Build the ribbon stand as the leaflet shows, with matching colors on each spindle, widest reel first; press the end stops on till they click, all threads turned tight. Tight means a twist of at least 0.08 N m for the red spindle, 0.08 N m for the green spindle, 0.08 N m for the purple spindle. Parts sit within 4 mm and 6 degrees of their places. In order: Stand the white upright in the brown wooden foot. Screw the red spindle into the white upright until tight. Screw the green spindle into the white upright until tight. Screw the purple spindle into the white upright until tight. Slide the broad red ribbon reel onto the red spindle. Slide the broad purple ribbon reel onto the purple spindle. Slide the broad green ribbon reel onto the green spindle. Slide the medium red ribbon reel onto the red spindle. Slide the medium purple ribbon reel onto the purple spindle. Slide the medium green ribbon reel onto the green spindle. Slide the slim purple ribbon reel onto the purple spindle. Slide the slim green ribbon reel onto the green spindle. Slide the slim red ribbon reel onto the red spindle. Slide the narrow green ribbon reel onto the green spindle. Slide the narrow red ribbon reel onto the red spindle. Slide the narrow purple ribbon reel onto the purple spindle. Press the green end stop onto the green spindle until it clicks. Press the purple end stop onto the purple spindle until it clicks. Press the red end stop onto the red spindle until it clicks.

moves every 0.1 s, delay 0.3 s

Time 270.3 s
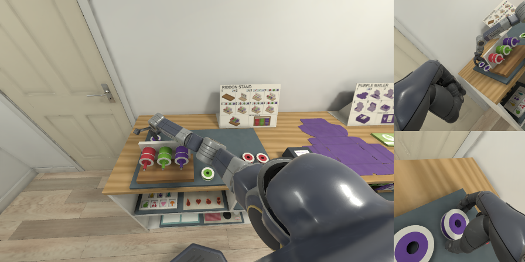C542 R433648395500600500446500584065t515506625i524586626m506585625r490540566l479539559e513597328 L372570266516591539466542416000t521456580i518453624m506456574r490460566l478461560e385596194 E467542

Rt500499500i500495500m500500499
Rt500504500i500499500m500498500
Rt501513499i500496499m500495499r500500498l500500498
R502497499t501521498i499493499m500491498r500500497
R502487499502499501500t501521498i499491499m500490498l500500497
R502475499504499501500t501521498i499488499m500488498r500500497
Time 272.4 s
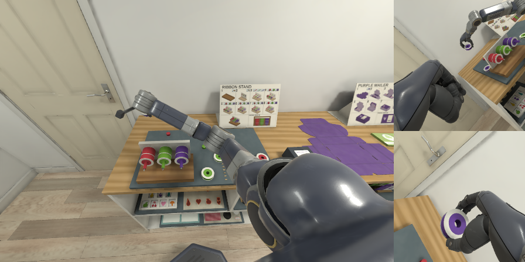C542 R433593395497589545446460575056t515509624i524580625m506579625r490542556l478542551e520588335 L372570266516591539466542416000t521456580i518453624m506456574r490460566l478461560e385595194 E467542

B478498500
B464496499
B453494499
B446494499
B444494499
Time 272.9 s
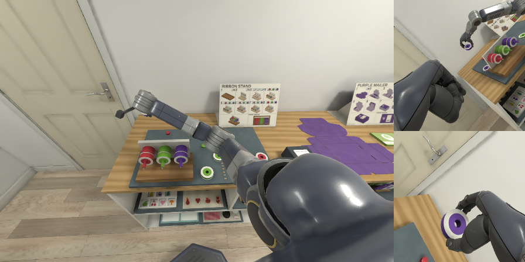C542 R434594394498589545446461575056t515509624i524580625m506579625r490543556l478542551e522588333 L373570266517591539467542416000t521456580i518453624m506456574r490460566l478461560e387595192 E467542

B447494499
B454494500
B465496500
B479498500
hold
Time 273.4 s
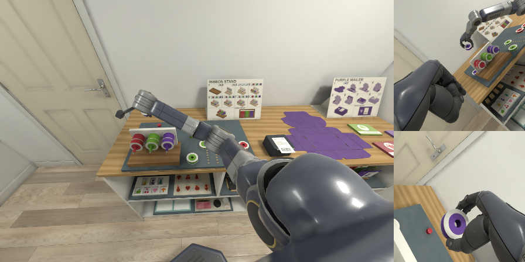C542 R433593395497589546446460574056t515509624i524580625m506579625r490543556l478542551e519588336 L372569266516591539466542416000t521456580i518453624m506456574r490460566l478461560e384596195 E467542

hold
hold
hold
R504496496
hold
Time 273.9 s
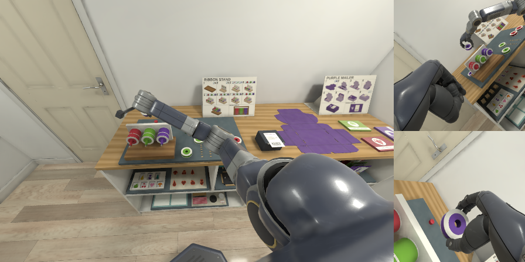C542 R433594395498589545446461574056t515509624i524580625m506579625r490543556l478542551e520588335 L372570267516591539467542416000t521456580i518453624m506456574r490460566l478461560e385595194 E467542

hold
hold
hold
hold
R505502493505498501500
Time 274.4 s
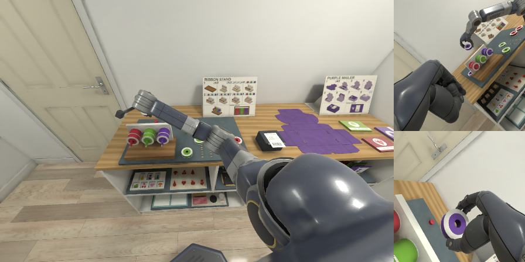C542 R433593395497589546446460574056t515509624i524580625m506579625r490543556l478542551e520588336 L372570266516591539466542416000t521456580i518453624m506456574r490460566l478461560e385595194 E467542

R509505487511495503500
R511508482515494503500
R511509479517494503500
R511510476517494502500
R512511475517495501500
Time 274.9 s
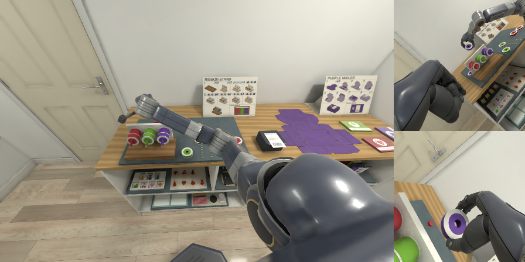C542 R434595392494585552444454569056t515509624i524580625m506579625r490543556l478542551e525593334 L372570266516591539466542416000t521456580i518453624m506456574r490460566l478461560e385595194 E467542

R513512473518496501500e525528478
R514512470518497500500
R515513469518498498500
R516515468519499497500
R515516468519500496500e519522468
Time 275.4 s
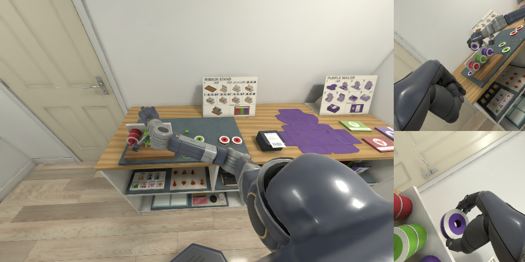C542 R441600378484560578440431541056t515509624i524580625m506579625r490543556l478542551e542613321 L372570266516591539466542416000t521456580i518453624m506456574r490460566l478461560e385595194 E467542

R515518468518501496500e518517472
R515522469518503495500e516513475
R515526472517504494500e514507481
R514531476517504494500
R512534481517504494500
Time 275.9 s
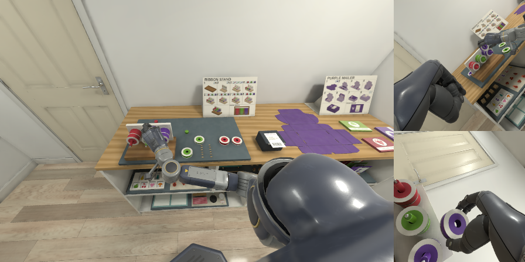C542 R449608361486531594436425515056t515509624i524580625m506579625r490543556l478542551e552624304 L372570267516591539466542416000t521456580i518453624m506456574r490460566l478461560e385595194 E467542

R509531489514503496500
R506525497510502498500
R504514506505502499500
R502504513
R501500510
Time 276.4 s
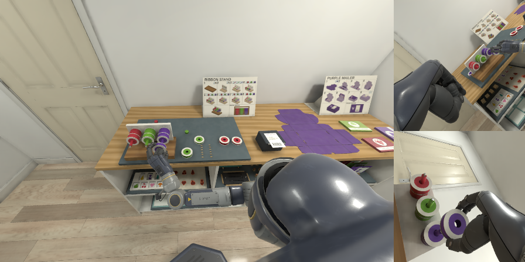C542 R454623350492503600430429496056t515509624i524580625m506579625r490543556l478542551e554625302 L372570267516591539466542416000t521456580i518453624m506456574r490460566l478461560e385596194 E467542

hold
R502500500
hold
R502499501
R501499504
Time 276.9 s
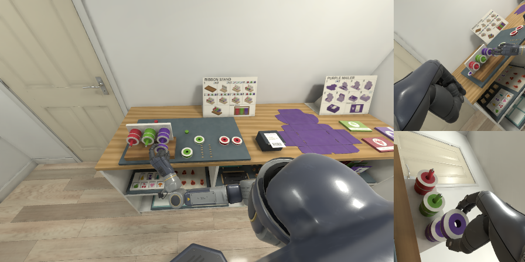C542 R454625354494500600429429496056t515509624i524580625m506579625r490543556l478542551e554625303 L372570267516591539466542416000t521456580i518453624m506456574r490460566l478461560e385596194 E467542

R500500507501500500500
R500500509
R500500510501499500500
R500500511
R501499512
R501498515
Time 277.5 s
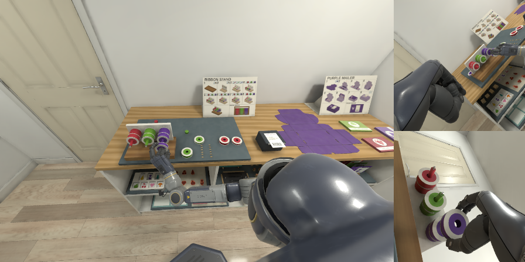C542 R454625357494499600429429495056t515509624i524580625m506579625r490543556l478542551e553624304 L372570267516591539466542416000t521456580i518453624m506456574r490460566l478461560e385596194 E467542

R500499517
R500499516
R500499511
R501500506
R502499502
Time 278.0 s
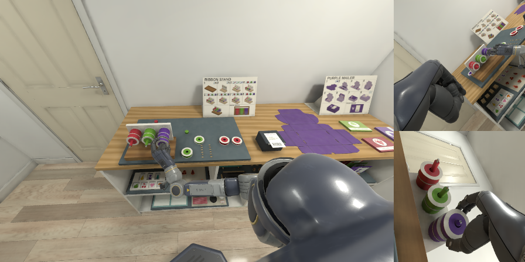C542 R453625366493499600429430494056t515509624i524580625m506579625r490543556l478542551e552622309 L372570267516591539466542416000t521456580i518453624m506456574r490460566l478461560e385596194 E467542

hold
R502500501
Rt500517499i499492499m500491498
R502500501500500502500t500506500i500497500m500497500
R502501500500500503500t500499500i500501500m500501500
Rt500498500i500502500m500502500
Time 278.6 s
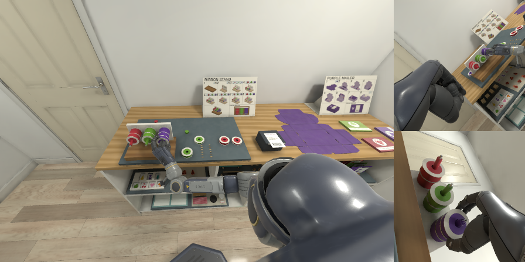C542 R453625368493499600429430494056t515509624i524580625m506579625r490543556l478542551e551622309 L372570267516591539466542416000t521456580i518453624m506456574r490460566l478461560e385596194 E467542

Rt501497500i500503500m500503500
Rt501496500i500504500m500504500
Rt500491500i500511500m500512500r500498504l501498502
Rt500494500l500499503
R501499498r500498507l500498506
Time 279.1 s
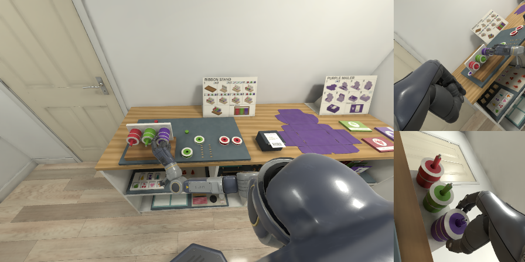C542 R453626368493499600431428494061t515506624i524583625m506582625r490543556l478542551e551622309 L372570267516591539466542416000t521456580i518453624m506456574r490460566l478461560e385596194 E467542

R501499492501500499500r500500504
R502499485501500498500r500500504l500500503
R503500477l501500502
R503499473t500501500r500500502
R502499475500501500500
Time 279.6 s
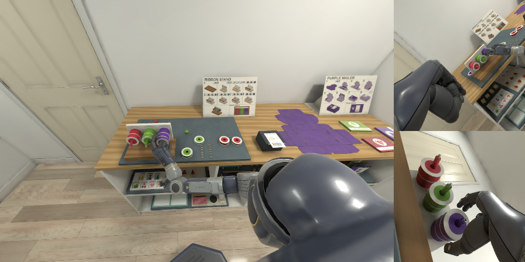C542 R453626366493498600431428494080t515499624i524594625m506594625r490541562l478539557e551622309 L372570266516591539466542416000t521456580i518453624m506456574r490460566l478461560e385596194 E467542

R503499481499501500500r500499502l500500501
R506499490494501501500t500506501i499497500m500497500r500499501
R509497497489502503500t500502500i499498500m500498500
R512496500486503504500t500505500i500498500m500498500
R515496501483503504500t500499500
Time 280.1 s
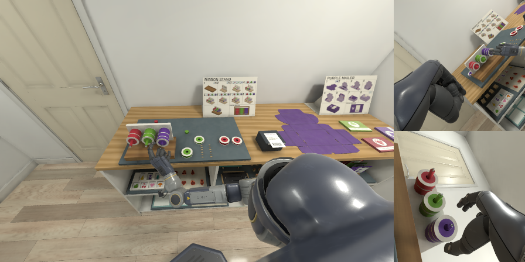C542 R454626354494499600430429495079t515500624i524594625m506594625r490541565l479539559e553625303 L372570267516591539466542416000t521456580i518453624m506456574r490460566l478461560e385596194 E467542

R518496501482503505500
R520496502482503505500
R521497503482503504500i500501500
R523498505482503503500
R523498507482502502500
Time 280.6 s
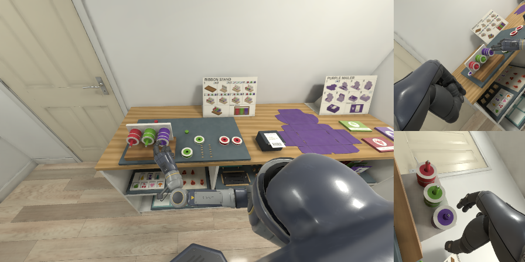C542 R461625354498526596435426519074t515503625i524591625m506592625r490540566l479539560e559626297 L372570267516591539466542416000t521456580i518453624m506456574r490460566l478461560e385596194 E467542

R521498507482502502500
R519499508482502502500
R517501509482501501500
R514502510481501501500
R512502510481501501500
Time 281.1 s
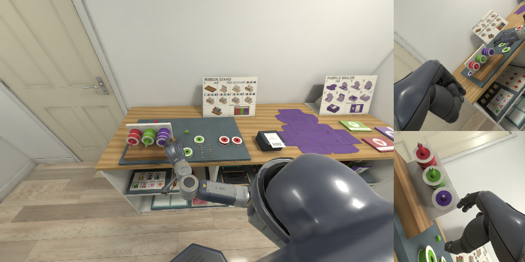C542 R473625357500561580440436549075t515502625i524592625m506592625r490540566l479539560e567624294 L372570267516591539466542416000t521456580i518453624m506456574r490460566l478461560e385596194 E467542

R510502509482501500500
R510502510482501500500
R509502510481501501500
R507503510481501501500
R506503510481501501500
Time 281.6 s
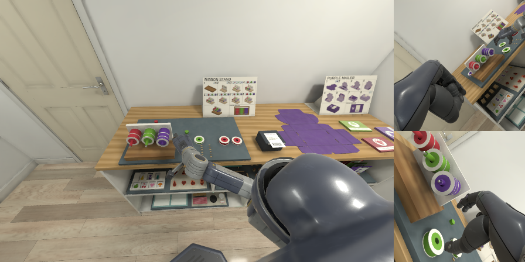C542 R480627362501584554442457569075t515502625i524592625m506592625r490540566l479539560e567621300 L372570267516591539466542416000t521456580i518453624m506456574r490460566l478461560e385596194 E467542

R506503510481502501500
R505503510482502501500
R504503509483501501500
R504502507485501501500
R503501505489501501500
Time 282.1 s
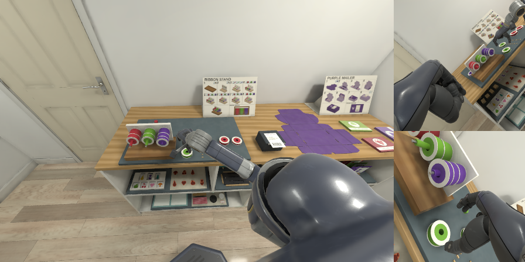C542 R483629366501597524444481581075t515502625i524592625m506592625r490540566l479539560e566616309 L372570267516591539466542416000t521456580i518453624m506456574r490460566l478461560e385596194 E467542

R502501503494500501500
hold
hold
R501499499
R501501499
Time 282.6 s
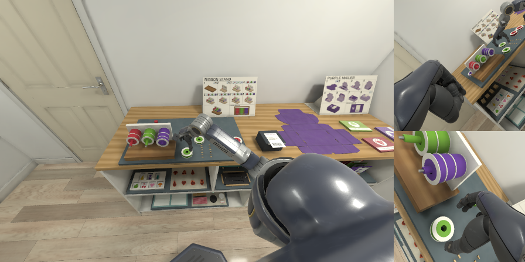C542 R484631369500600500445500584075t515502625i524592625m506592625r490540566l479539560e564611316 L372570266516591539466542416000t521456580i518453624m506456574r490460566l478461560e385596194 E467542

R501512499e502503497
R500524499501500499500
R501530499
R501531499t500502500i500496500m500496500
R501525499t500503500i500495500m500495500
R501517500i500495500m500495500
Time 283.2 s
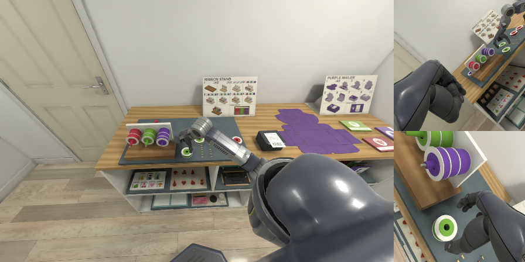C542 R484636369500600500445500584075t515502625i524592625m506592625r490540566l479539560e565613314 L372570266516591539466542416000t521456580i518453624m506456574r490460566l478461560e385595194 E467542

R501509500t500503500i500495500m500495500
Rt500503500i500495500m500495500
R501500499t500503500i500495500m500495500
Rt500503500i500495500m500495500
Rt500503500i500495500m500495500
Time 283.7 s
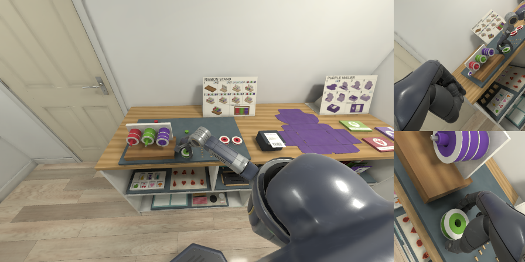C542 R484648369501600501445500584064t515506625i524585625m506585625r490540566l479539560e564618308 L372569267516591539466542416000t521456580i518453624m506456574r490460566l478461560e385595194 E467542

Rt500502500i500499500m500499500
Rt500511500i499496500m500496499r500500498l500500498
Rt501519498i499493499m500493498r500500497
Rt501521498i499491499m500491498r500500497l501500497
Rt501521498i499489499m500489498r500500497
Ri499488499m500488498r500500497l501501498
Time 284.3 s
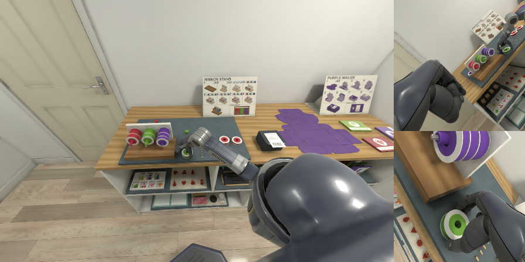C542 R484648369501600501445500584059t515507625i524581625m506580626r490540565l479539559e564618308 L372570267516591539466542416000t521456580i518453624m506456574r490460566l478461560e385595194 E467542

R500499499r500500497l501501498
Rr500500497l500500498
Rl500500498
Rt501522497r500501497l500500498
hold
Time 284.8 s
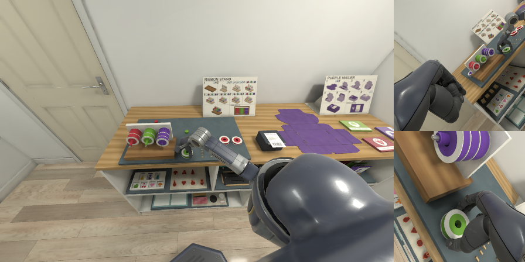C542 R484648369501600501445500584056t516509625i524580626m506580626r490540560l479540555e564618308 L372570267516591539466542416000t521456580i518453624m506456574r490460566l478461560e385595194 E467542

R501497500l500501498
R501491499
R499487496503499500500r499501499e502496503
R496488490508498500500e503501496
R493488485513497499500
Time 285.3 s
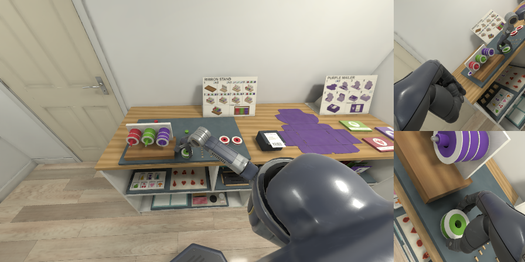C542 R484647369501600501445500584056t516509624i524580626m506580626r491541557l479541552e564618308 L372570267516591539466542416000t521456580i518453624m506456574r490460566l478461560e385595194 E467542

R491487482516497499500r500502499l500501500
R489486481518497499500
R487487480518496499500
R486488481518496499500
R485489482518497499500e495508487
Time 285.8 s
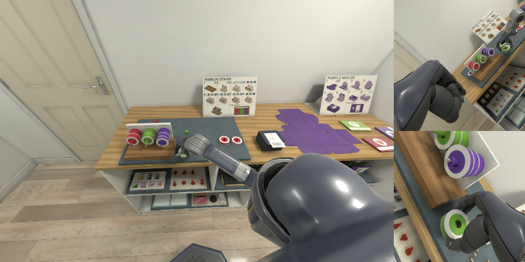C542 R480640363501598522441483579056t516509624i524580626m506580626r490543556l478542551e565620305 L372570266516591539466542416000t521456580i518453624m506456574r490460566l478461560e385595194 E467542

R484489482518498499500
R482489483518498499500
R480491485518498499500
R479493487518498499500
R478493488518498498500
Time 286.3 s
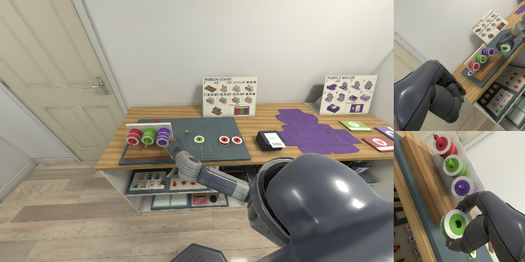C542 R470632353500582557436457564056t516509624i524580626m506580626r490543556l478542551e561626295 L372570267516591539466542416000t521456580i518453624m506456574r490460566l478461560e385595194 E467542

R477494490519498498500
R476495492519498499500
R476496494518498499500
R476497496518499499500
R476499497519499499500e481499511
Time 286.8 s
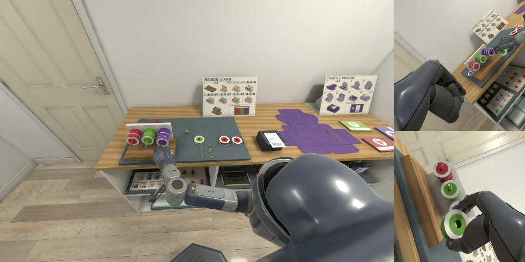C542 R459629348500561580433441545056t516509624i524580626m506580626r490543556l478542551e555629293 L372570267516591539466542416000t521456580i518453624m506456574r490460566l478461560e385595194 E467542

R477499499519498499500
R478499501518497499500
R479500502518497499500
R480500503518498499500
R483500503516498499500
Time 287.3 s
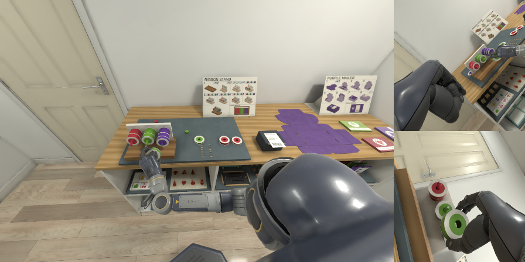C542 R445627347498530596431431520056t516509624i524580626m506580626r490543556l478542551e544630297 L372570267516591539466542416000t521456580i518453624m506456574r490460566l478461560e385595194 E467542

R487500502513497499500
R492499506508498500500
R498499512
R501500511
R502500506500500500500
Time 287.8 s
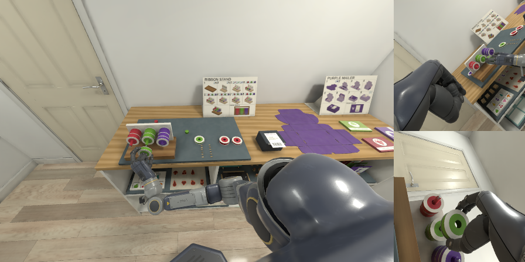C542 R434626349494500600429429496056t516509624i524580626m506580626r490543556l478542551e533625306 L372570267516591539466542416000t521456580i518453624m506456574r490460566l478461560e385595194 E467542

hold
hold
hold
R501499503501500500500
R501499507
R501499510501500500500
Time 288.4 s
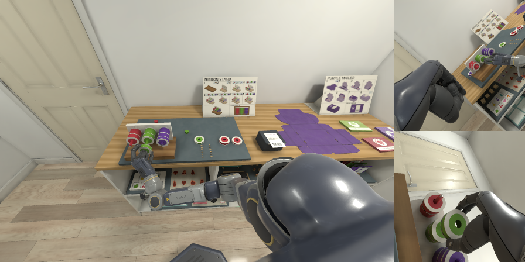C542 R434626353494499600429429495056t516509624i524580626m506580626r490543556l478542551e533624307 L372570267516591539466542416000t521456580i518453624m506456574r490460566l478461560e385595194 E467542

R501499510
R500499511
R501499512
R501499515
R501499518
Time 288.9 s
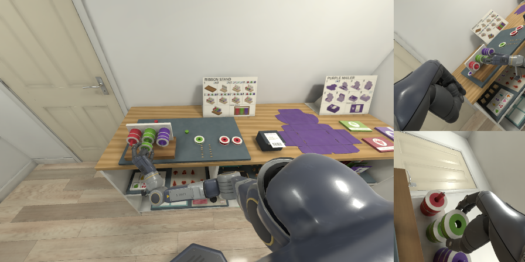C542 R434625357494498600429430494056t516509624i524580626m506580626r490543556l478542551e532623309 L372570267516591539466542416000t521456580i518453624m506456574r490460566l478461560e385595194 E467542

R500499515
R501499511
hold
hold
R501499500
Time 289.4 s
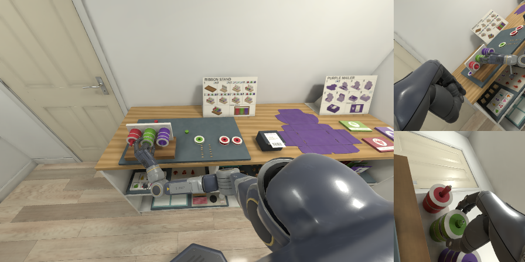C542 R433625365494498600429430494056t516509624i524580626m506580626r490543556l478542551e531621312 L372570267516591539466542416000t521456580i518453624m506456574r490460566l478461560e385595194 E467542

R501499501
Rt500516499i499492499m500492498
R502500500500500502500t500505500i500497500m500497500
R502500499500500503500t500499500i500501500m500501500
R501500499t500498500i500502500m500502500
Rt500497500i500503500m500503500
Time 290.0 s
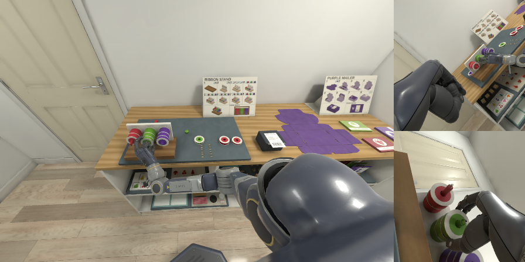C542 R433625366494498600429430494056t515509624i524580626m506580626r490543556l478542551e531620313 L372570267516591539466542416000t521456580i518453624m506456574r490460566l478461560e385595194 E467542

Rt500497500i500504500m500504500
Rt500491500i500512500m500512500r500498504l501498503
Rt500494500l500499503
R501500498t500497500r500498506l500498505
R502500493500500499500t500501500l500499503
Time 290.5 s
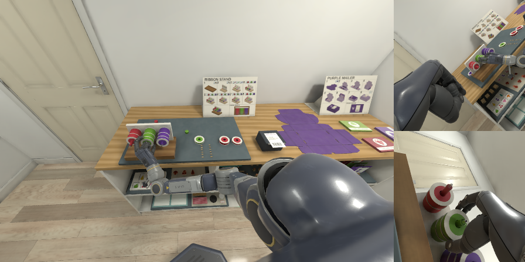C542 R433625366494498600431428494066t515504624i524585626m506584626r490543556l478542551e530621312 L372570267516591539466542416000t521456580i518453624m506456574r490460566l478461560e385595194 E467542

R502500485500500498500r500500504
R503499477501500498500r500500502l501500502
R503499473r500500502
R503500475500501500500r500500502
R504500481499501500500t500502500i499498500m500498500l500500502
